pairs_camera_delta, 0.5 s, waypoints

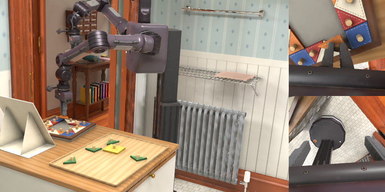R -409 -237 2200, -1 97 23, -37 -21 91, 110. L -432 89 1998, -5 97 25, -65 -22 73, 11. Base. Camera 682, 5 -97 -25

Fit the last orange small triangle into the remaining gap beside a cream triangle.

R: position x=+1 y=+0 z=-1 | L: position x=-6 y=+3 z=+6 rotation rx=-0.1 ry=+3.1 rz=+0.5 grip=-11 | base forward=+0 left=+0 turn_left=+0.0
